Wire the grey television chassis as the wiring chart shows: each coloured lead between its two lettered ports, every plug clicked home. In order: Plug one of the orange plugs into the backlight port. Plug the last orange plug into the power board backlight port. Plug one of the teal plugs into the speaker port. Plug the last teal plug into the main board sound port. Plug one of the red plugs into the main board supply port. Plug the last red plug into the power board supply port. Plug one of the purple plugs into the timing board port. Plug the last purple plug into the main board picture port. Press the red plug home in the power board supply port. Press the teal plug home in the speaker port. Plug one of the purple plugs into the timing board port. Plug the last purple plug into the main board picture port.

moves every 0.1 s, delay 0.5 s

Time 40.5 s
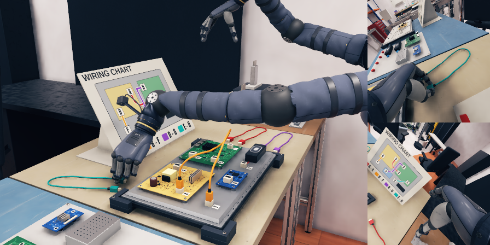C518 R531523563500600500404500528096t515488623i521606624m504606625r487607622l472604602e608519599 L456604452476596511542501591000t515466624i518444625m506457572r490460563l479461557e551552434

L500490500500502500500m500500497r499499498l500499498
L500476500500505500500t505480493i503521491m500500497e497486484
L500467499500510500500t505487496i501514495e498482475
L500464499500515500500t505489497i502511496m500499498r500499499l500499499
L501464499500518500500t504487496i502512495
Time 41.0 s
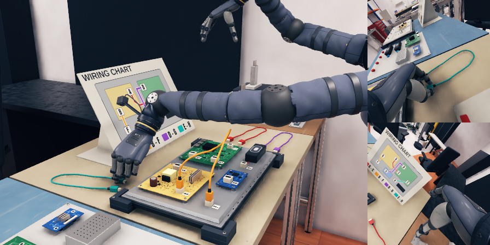C518 R531523563500600500404500528096t515488623i521606624m504606625r487607622l472604602e608519599 L456604452476596510542501591000t514465624i517443626m507456567r491460559l479460553e551552434

L501464500501519500500t502488497i502511496m500499499r500499499l500499499
L504465500501519500500r500498499
L508469501500519500500
L517482503500519500500
L523499504500519500500
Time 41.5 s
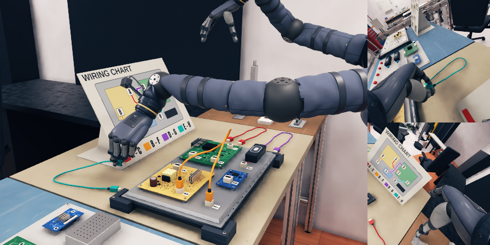C518 R531523563500600500404500528096t515488623i521606624m504606625r487607622l472604602e608519599 L456589452478597514557501582002t516466624i516443626m507456563r490459557l478459551e551546425

L519519503500519499500t501487496i502513496e510508472
L510532501501519499500t501485495i502515495e509512479
L504538501501518500500t502483494i503518493e508514484
L502538500500518500500t503480493i504520492
L501538500500519500500t503478491i504522490
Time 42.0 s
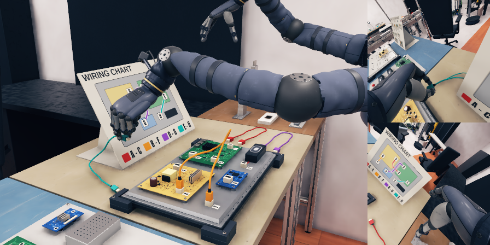C518 R531523563500600500404500528096t515488623i521606624m504606625r487607622l472604602e608519599 L462575453484597521582501557002t517466625i516443626m507455563r490457556l478458551e553541409

L500536500501518500500t503476490i502525488
L500531499501512500500
L500524499500505500500t506480492i501521490
L500514501t506482494i502518492
Lt506489497i501511496
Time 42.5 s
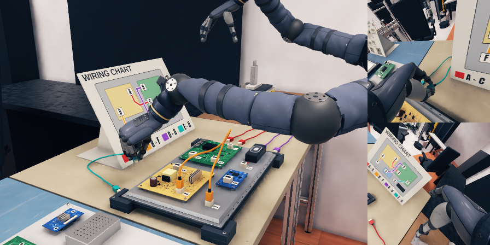C518 R531523563500600500404500528096t515488623i521606624m504606625r487607622l472604602e608519599 L467592454493597525597500525001t516465624i521443626m507455563r490457556l478458551e558548398

L500501500
Lt503489496
Lt500488496
hold
L500501501498501500500t500491498i501509497
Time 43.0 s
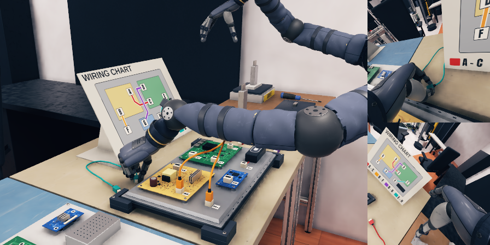C518 R531523563500600500404500528096t515488623i521606624m504606625r487607622l472604602e608519599 L467604454497597526599500510001t516465624i516443626m507455563r490457556l478458551e559555398

L500500502493501500500t500493498i500507497m500500501l500500501
L500500503487501499500t499494498i500506498m500500502r500501502
L500501503483501498500t499495499i501505499m500501503l501501502
L500501504482501498500m500501503r500501503l501501503
L500501504482501499500e490489522
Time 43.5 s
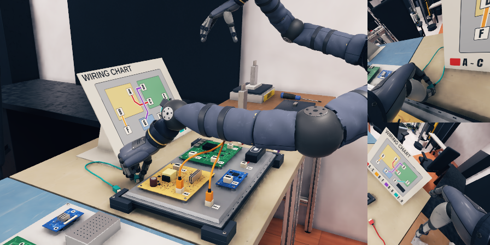C518 R531523563500600500404500528096t515488623i521606624m504606625r487607622l472604602e608519599 L467604454497597526599500510002t518466624i516443626m507455563r490457556l478458551e559555398

L500502504481502499500m500500502r500501502
L500503503481502499500
L500503503481501499500
L500503503481501499500
L500503503481502499500
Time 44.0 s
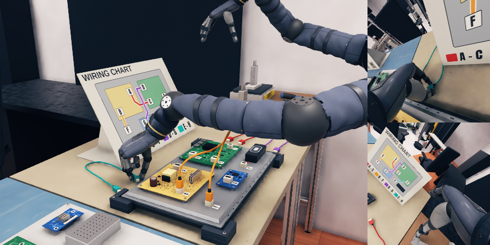C518 R531523563500600500404500528096t515488623i521606624m504606625r487607622l472604602e608519599 L467604454500600499600500508003t517467625i516442626m507456566r490458559l479459553e556552405

L500504503481502499500
L500504503481501499500
L501504503481501499500
L500504503482502500500
L500505503482502500500
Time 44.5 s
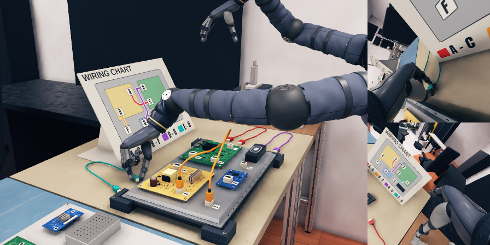C518 R531523563500600500404500528096t515488623i521606624m504606625r487607622l472604602e608519599 L467604455501594465600501505002t517467625i516442626m507456567r490459560l479459554e552549419

L501505502484501500500
L500505502487501500500
L500505501492501500500
hold
hold
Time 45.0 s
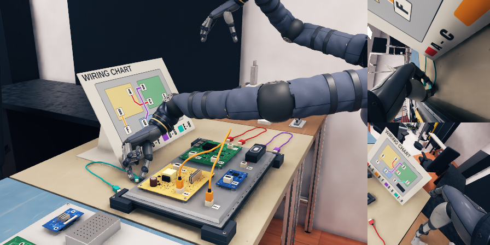C518 R531523563500600500404500528096t515488623i521606624m504606625r487607622l472604602e608519599 L467604455501576435600500502002t516467625i516442626m507456568r490459560l479459554e551550434

hold
hold
hold
L500500500
L501489500t502490497i502511496m500500501l500501501
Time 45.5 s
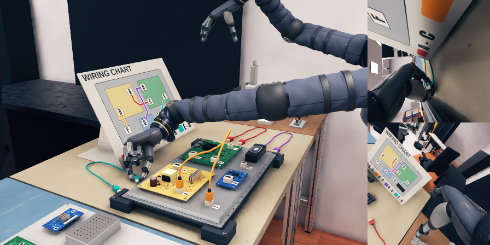C518 R531523563500600500404500528096t515488623i521606624m504606625r487607622l472604602e608519599 L467605456500564423600501501002t515466625i516442626m507456568r490459560l479459554e552552444

L502475499503501500500t502482493i503519492m500500499l501500500e494478480
L506467498510503500500t501486495i502514494m500500497r500499498l500499498
L512465497516505499500t501488496i502512495l500499498
L515465496518505499500m500500497r500499497l500499498
L516466497519505499500t501485495i503515494m500499498l500499498
